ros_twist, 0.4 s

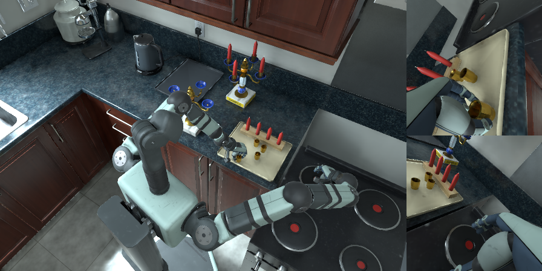R 580 -365 150, -12 23 -97, 90 44 0, 74, tips 12 -4 104, 20 83 105, 5 83 105, -8 34 55. L 516 -12 32, 0 1 -100, -86 51 0, 17, tips 13 -18 105, 13 -59 105, 5 -37 62, -8 -34 56. Base. Camera -175 -429 1212, 45 43 -78, 68 -74 -1

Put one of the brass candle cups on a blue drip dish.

right_twist: {linear: {x: 0.000, y: 0.000, z: 0.000}, angular: {x: 0.00, y: 0.00, z: 0.00}}
right_gripper: {position: 0.074}
right_thumb: {thumb_x: 0.000, thumb_y: 0.000, thumb_z: 0.000}
right_index: {index_x: 0.000, index_y: 0.000, index_z: 0.000}
right_middle: {middle_x: 0.000, middle_y: 0.000, middle_z: 0.000}
right_ring: {ring_x: 0.000, ring_y: 0.000, ring_z: 0.000}
left_twist: {linear: {x: 0.000, y: 0.000, z: 0.000}, angular: {x: 0.00, y: 0.00, z: 0.00}}
left_gripper: {position: 0.000}
left_thumb: {thumb_x: 0.002, thumb_y: -0.027, thumb_z: -0.005}
left_index: {index_x: 0.003, index_y: 0.022, index_z: -0.006}
left_middle: {middle_x: -0.001, middle_y: 0.000, middle_z: -0.007}
left_ring: {ring_x: 0.000, ring_y: 0.000, ring_z: -0.003}
cmd_vel: {linear: {x: 0.000, y: 0.000}, angular: {z: 0.000}}
